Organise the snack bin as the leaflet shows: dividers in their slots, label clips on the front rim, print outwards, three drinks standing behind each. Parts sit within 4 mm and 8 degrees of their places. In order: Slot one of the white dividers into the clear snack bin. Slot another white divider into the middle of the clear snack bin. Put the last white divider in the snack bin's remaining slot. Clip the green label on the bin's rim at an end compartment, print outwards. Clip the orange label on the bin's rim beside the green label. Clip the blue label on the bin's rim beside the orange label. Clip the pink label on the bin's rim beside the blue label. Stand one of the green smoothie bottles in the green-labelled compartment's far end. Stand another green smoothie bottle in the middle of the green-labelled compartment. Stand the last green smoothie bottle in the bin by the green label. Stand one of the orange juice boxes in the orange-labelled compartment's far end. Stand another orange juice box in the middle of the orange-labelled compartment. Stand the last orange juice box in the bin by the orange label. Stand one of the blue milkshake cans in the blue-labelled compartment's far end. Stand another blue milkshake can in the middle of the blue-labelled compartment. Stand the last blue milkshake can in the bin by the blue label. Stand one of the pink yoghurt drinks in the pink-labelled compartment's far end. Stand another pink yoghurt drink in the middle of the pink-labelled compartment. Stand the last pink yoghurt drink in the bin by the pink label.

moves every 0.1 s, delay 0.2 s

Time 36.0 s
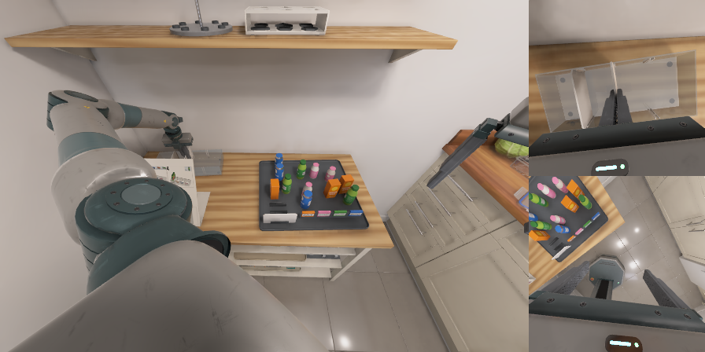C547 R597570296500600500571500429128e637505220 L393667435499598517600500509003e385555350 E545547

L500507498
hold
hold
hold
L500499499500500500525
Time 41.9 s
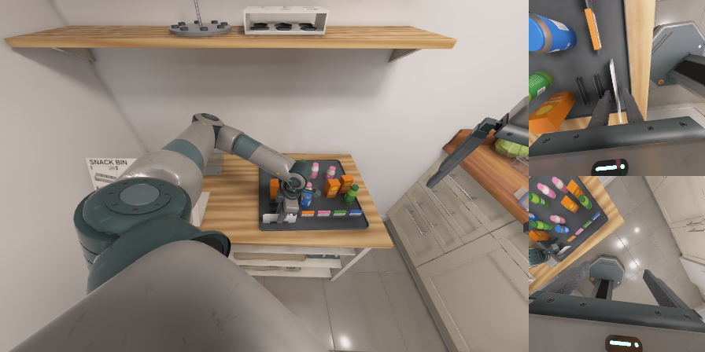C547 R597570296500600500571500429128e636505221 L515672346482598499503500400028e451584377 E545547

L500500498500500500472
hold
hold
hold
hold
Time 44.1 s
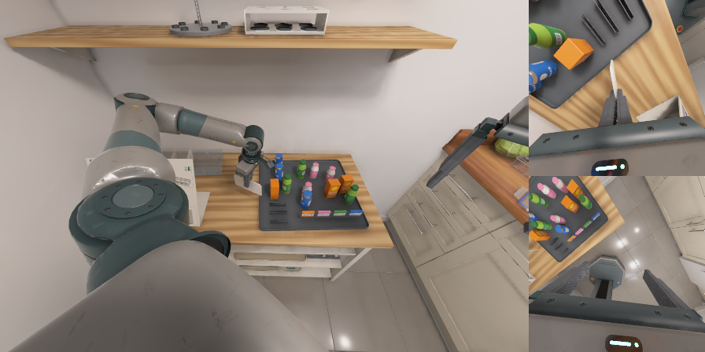C547 R597570296500600500571500429128e636505221 L476653382486599509446500416003e403561364 E545547

L444494550501525501500
L444494550501525501500
L443494550501525500500
L443494550500525500500
L443494550500525500500
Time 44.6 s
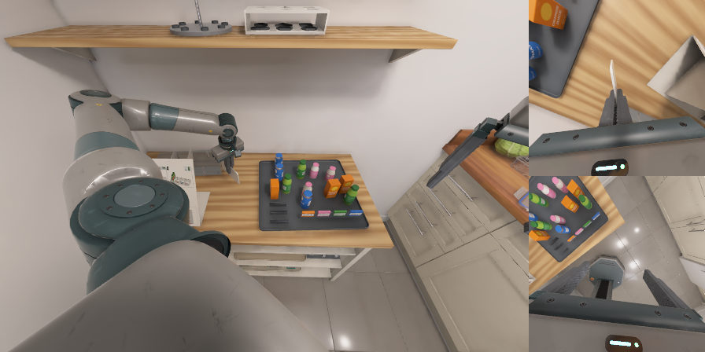C547 R597570296500600500571500429128e637505220 L456652400489599513423500436003e391557356 E545547

L444494550501525500500
L444494550501524500500e492499492
L445495549501524500500
L447497546501524500500
L452501541501523501500
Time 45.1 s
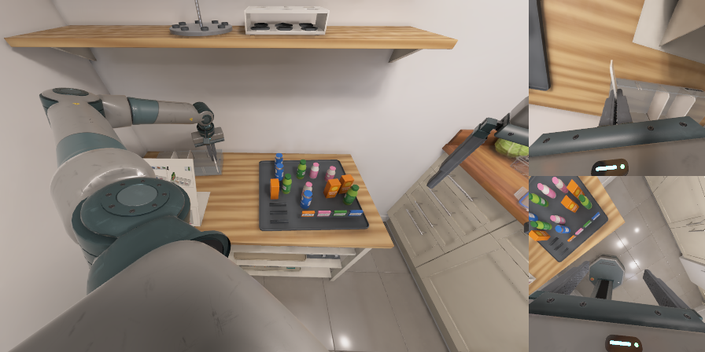C547 R597570296500600500571500429128e637505220 L434650420495599515406500465003e385553350 E545547

L464510530502516501500
L478516519
L490515508
hold
L499502499500501500500
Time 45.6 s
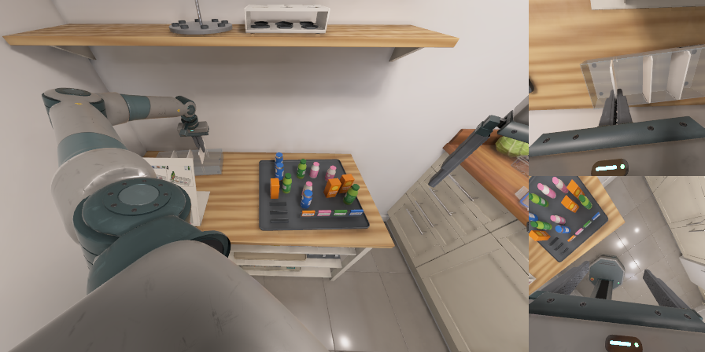C547 R597569296500600500571500429128e637505220 L416653436499599517400500491003e386554351 E545547

hold
hold
hold
hold
hold
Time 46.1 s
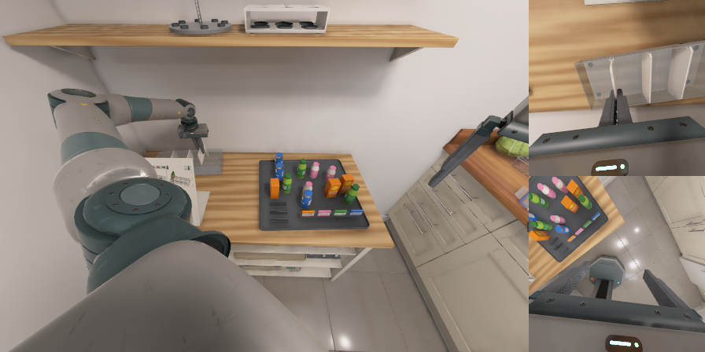C547 R597569296500600500571500429128e637505220 L415654437499599517400500492003e386555352 E545547

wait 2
L501502499
L501506499
L501509499
L500509499
L500509499
L500511499
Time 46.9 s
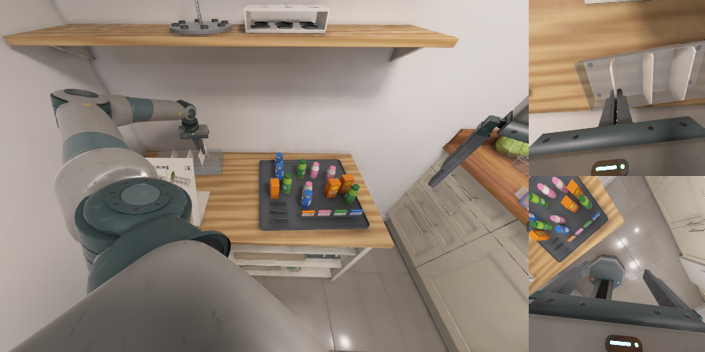C547 R597569296500600500571500429128e637505220 L416657437499599517400500492003e387555353 E545547

L500517498
L500524498
L500527498
L500526498
L500521499
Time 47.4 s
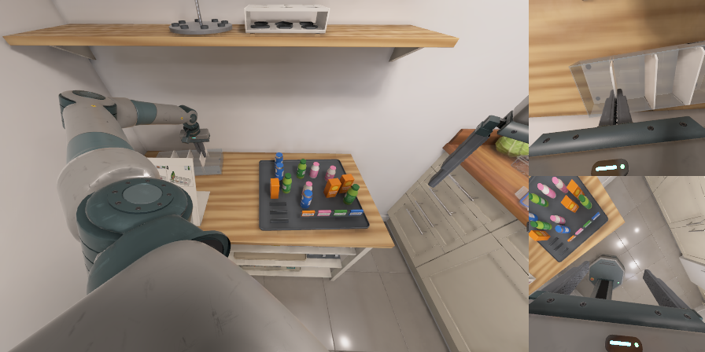C547 R597569296500600500571500429128e637505220 L416664437499599517400500492003e390558355 E545547

L500515499
hold
hold
L501500498
hold
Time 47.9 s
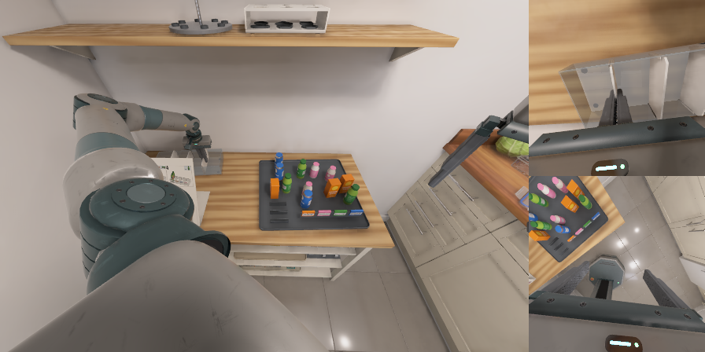C547 R597569296500600500571500429128e637505220 L415671437499599517400500492003e392560356 E545547

hold
L500500498500500500525
hold
hold
hold
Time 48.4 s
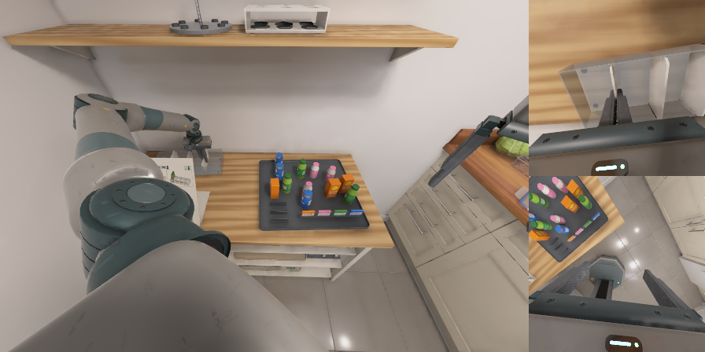C547 R597569296500600500571500429128e637505220 L416671437499598518400500492012e392560356 E545547

L500496498
L500486499
L500473499
L501456498
L505443496500499500500
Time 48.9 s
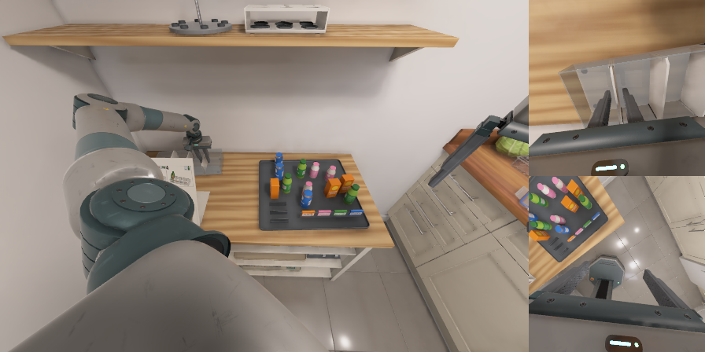C547 R597569296500600500571500429128e637505220 L416671437499598518400500492028e391559356 E545547

L520443489500495500500
L536452480499490499500
L552468472499486499500
L561481468498484498500
L567490466498483498500
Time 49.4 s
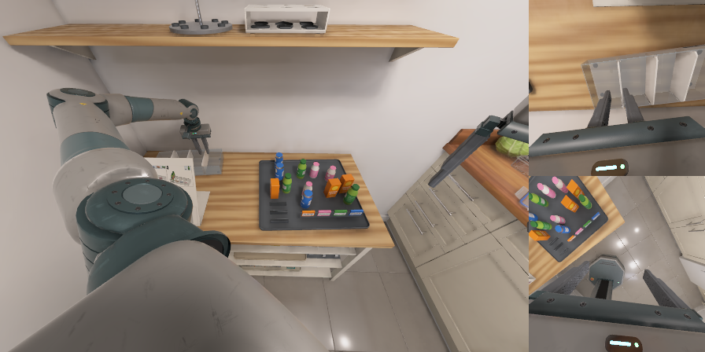C547 R597569296500600500571500429128e637505220 L422651433498598517401501486028e386554351 E545547

L568494464498482498500
L568495463498482498500
L568496463498482498505
L568495463498482498500
L569496463498482498500e532513525
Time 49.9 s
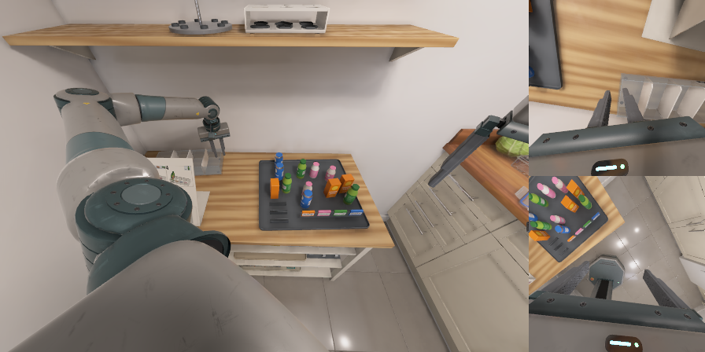C547 R597569296500600500571500429128e636505220 L446647421496599515406502465028e389555355 E545547

L569495463499482498500e537512526
L569495464499482498500
L569495464499482498500
L568495463498482498500
L568496463498482498500
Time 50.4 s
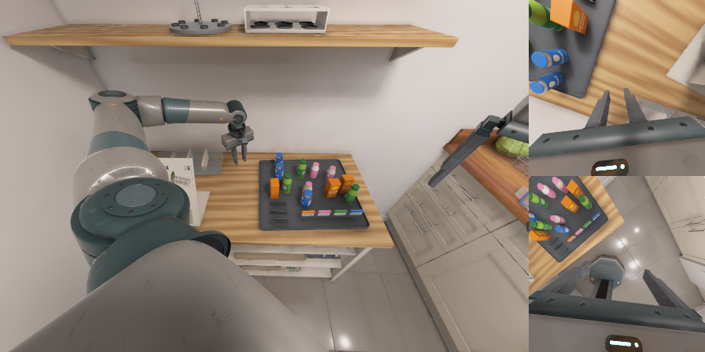C547 R597569296500600500571500429128e636505220 L476646406496599512419503441033e404561365 E545547

L568495463498482498500
L569495463498483498500
L569495463498483498500
L569496463499482498500e565512519
L569496463499482498500
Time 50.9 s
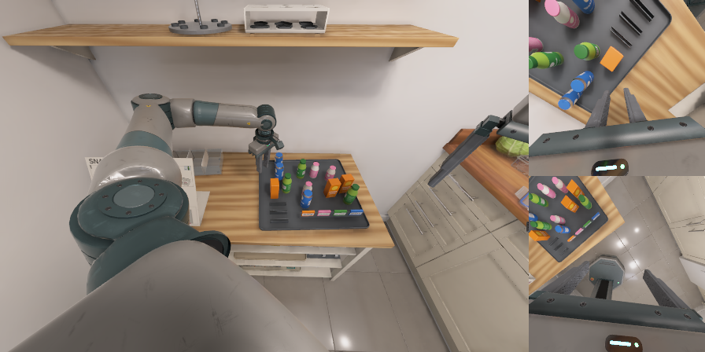C547 R597569296500600500571500429128e636504220 L503645392496600508436503423033e425567375 E545547

L569496463499482498500
L569495464499482498500
L569495464498482498500
L568495463498482498500
L569495463499482498500
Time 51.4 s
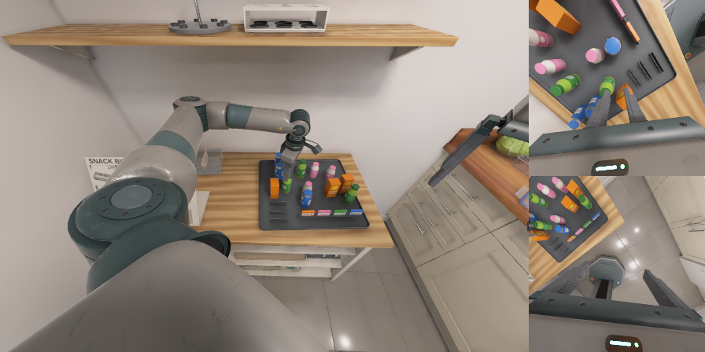C547 R597569296500600500571500429128e636504220 L530643379496600505457503410033e450572380 E545547

L568496463499483498500
L569496463499483498500
L568497463499482498500
L568503464499481497500
L565513465499480497500
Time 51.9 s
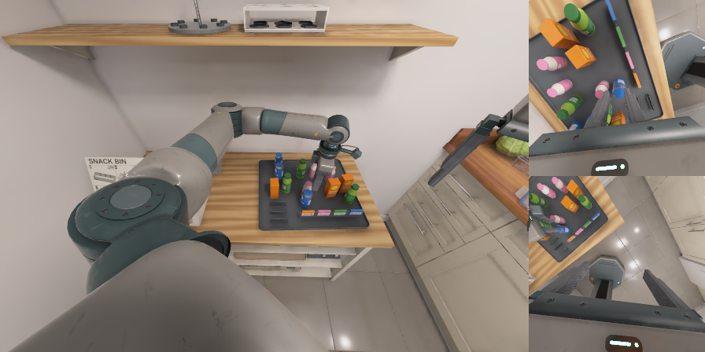C547 R597569296500600500571500429128e636504220 L554642366497600502478502402033e472575379 E545547

L554529471499485498500
L541542478499490498500
L524545486
L512539493
L504525497
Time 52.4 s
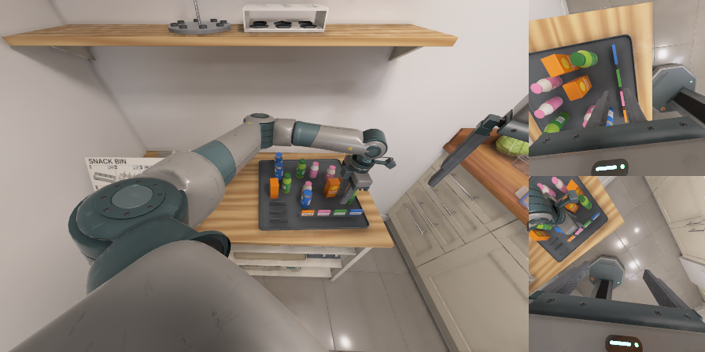C547 R596569296500600500571500429128e635504221 L578649354499600500501500400033e496581372 E545547

hold
hold
hold
hold
hold
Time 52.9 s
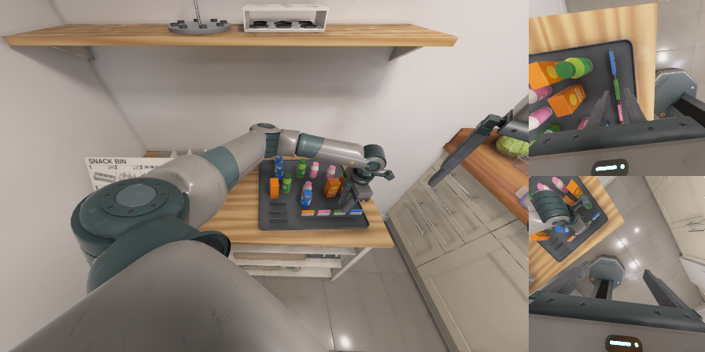C547 R596569296500600500571500429128e635504220 L582659352500600500503500400033e498587369 E545547

hold
hold
L498500500
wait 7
L499506499
L499514499
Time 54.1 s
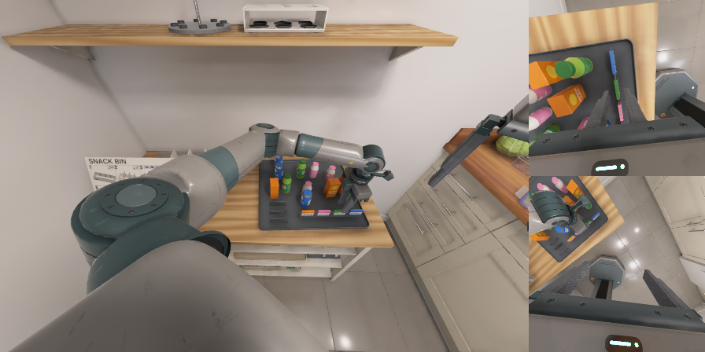C547 R596569296500600500571500429128e635504220 L581660353500600500503500400033e498587369 E545547

L499522498
L499524499
L499523499
L499519499
L499512499
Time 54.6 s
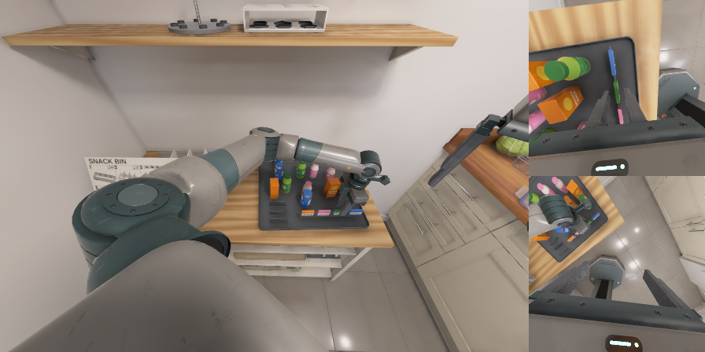C547 R596569296500600500571500429128e635504220 L581666353500600500503500400033e498590368 E545547

L499506499501501500500
hold
L500500499500500500467
L500499499500500500500
hold
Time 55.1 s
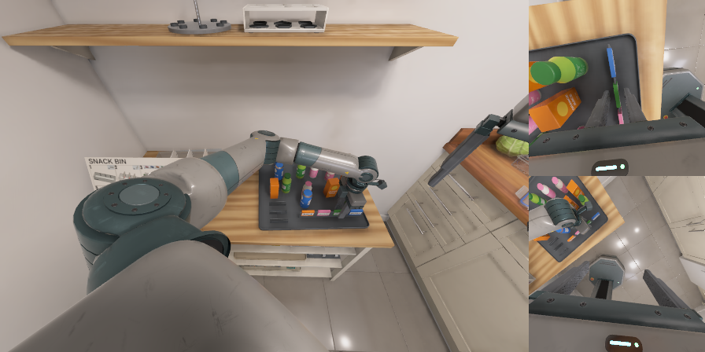C547 R596569296500600500571500429128e635504220 L581671353500600500502500400033e498593367 E545547

hold
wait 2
L499487499
L499474499
L497455500e499476509
L492443502e496470512
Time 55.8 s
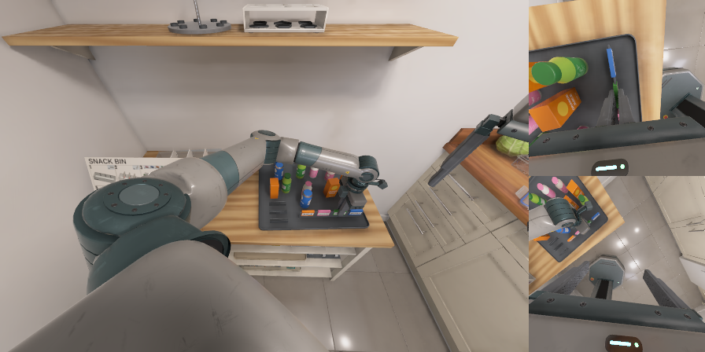C547 R596569296500600500571500429128e635504220 L582668352500600500502500400008e498591368 E545547

L479438508e484466517
L465442514
L450457521
L439473525499499501500
L431488529
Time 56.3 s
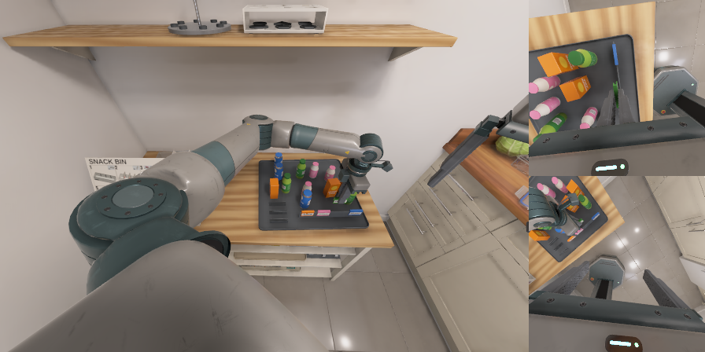C547 R596569296500600500571500429128e635504221 L575648355500600501502501400008e493582373 E545547

L429496529
L428500530
L429502529
L428502529
L429502529500499500500
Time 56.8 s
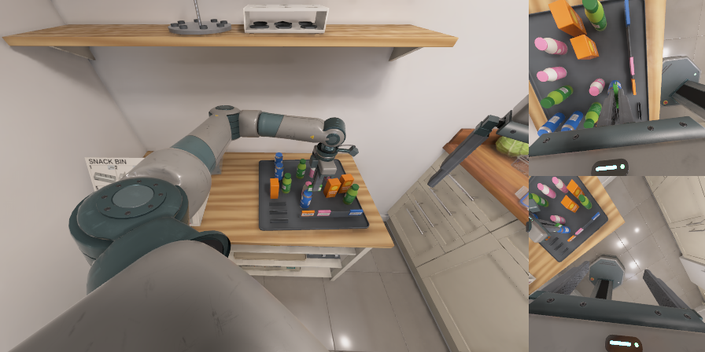C547 R597569296500600500571500429128e636504220 L546644368500600500503500400008e461577379 E545547

L429502529
L428502529
L428502528500499501500
L428502527
L428502526
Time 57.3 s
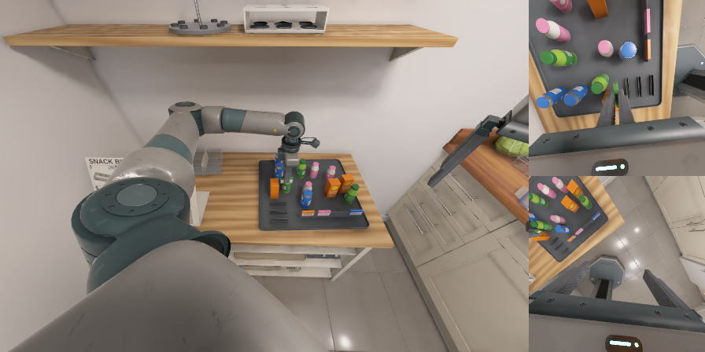C547 R597569296500600500571500429128e636504220 L518646380500600500504500400008e433573376 E545547

L428502526
L427502524
L427501523501499500500
L426501522
L426501521
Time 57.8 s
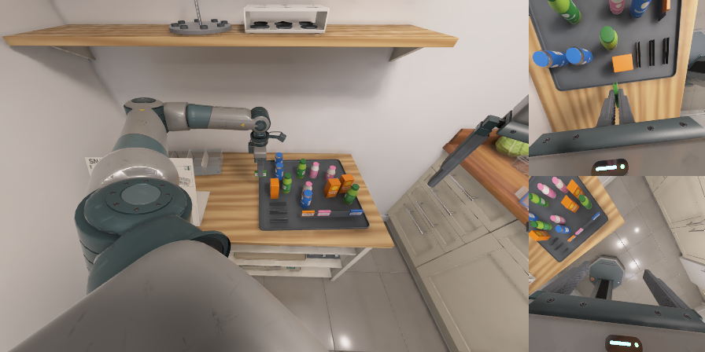C547 R597569296500600500571500429128e636505220 L492647390500600500504500400008e413567370 E545547

L425502520500499501500
L425502519
L425502518
L425501516
L425501515e469480472
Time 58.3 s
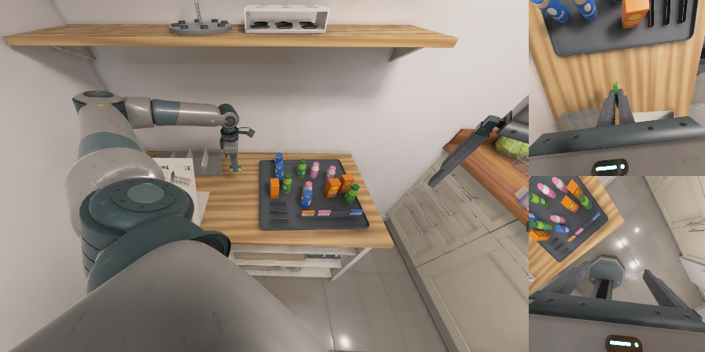C547 R597569296500600500571500429128e636505220 L463648398500600500506500400008e394558358 E545547

L424501514501499500500e473481473
L424501513e476483474
L424501512e479485476
L423502510
L423502509500499500500
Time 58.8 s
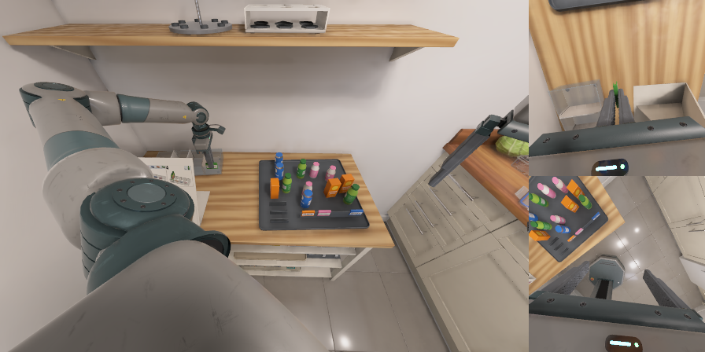C547 R597569296500600500571500429128e637505220 L433649405500600500506500400008e382549347 E545547

L423501509
L423501508
L423501508
L423501507501499501500e493500491
L423501508
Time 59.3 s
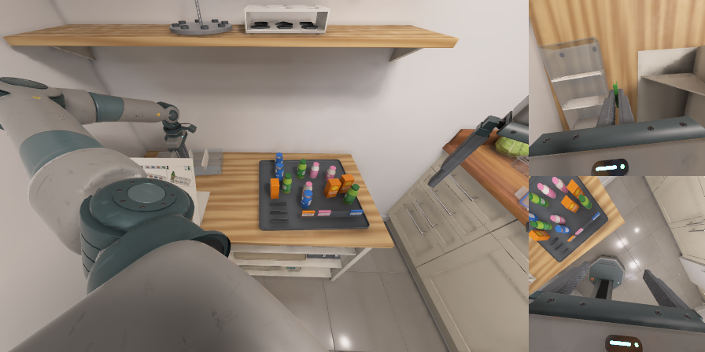C547 R597569296500600500571500429128e637505220 L400651409500600500507500400008e375544338 E545547

L424502508
L426505508
L432508507
L449515505
L468519503
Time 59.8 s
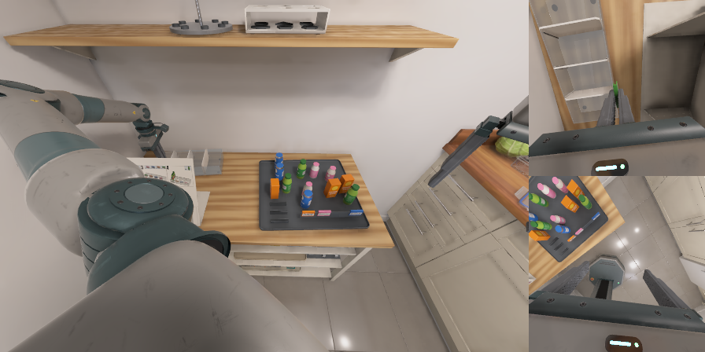C547 R597569296500600500571500429128e637505220 L373653412500600500508500400008e374545336 E545547

L485515501
hold
hold
hold
L500499498
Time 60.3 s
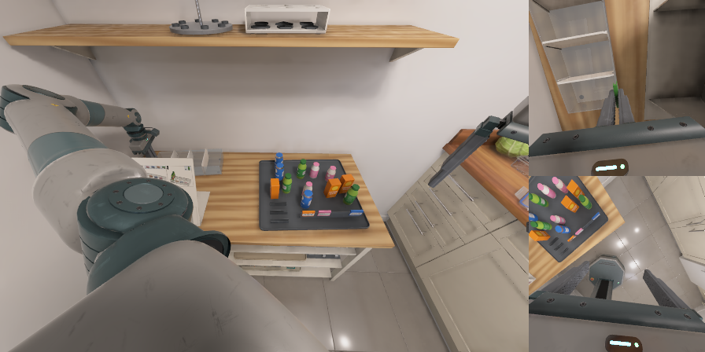C547 R597569296500600500571500429128e637505220 L362658413499600500508501400008e376549340 E545547

hold
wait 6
L501499498
hold
hold
L501498498
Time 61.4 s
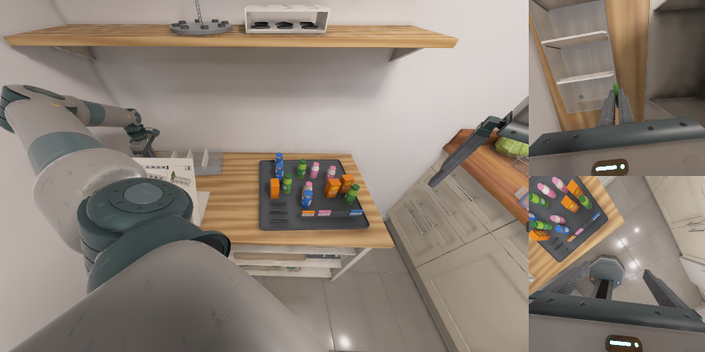C547 R597569296500600500571500429128e637505220 L362659413499600501508501400008e376549340 E545547

hold
L500498498
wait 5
L500502499
L500506499
L500510499
L500511499
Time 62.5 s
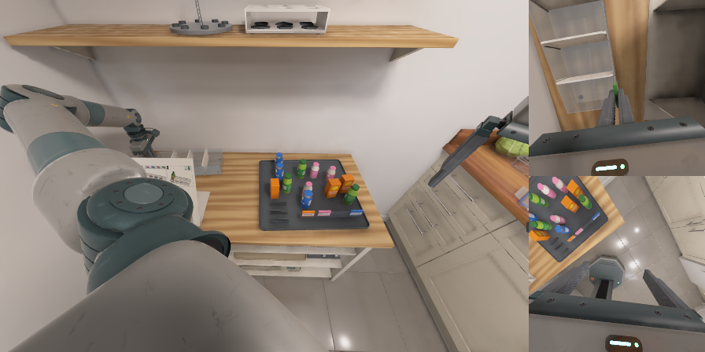C547 R597569296500600500571500429128e637505220 L362659413499600500508501400008e376549340 E545547

L500511499
L500512499500500500500
L500512499
L500511499
L500507499
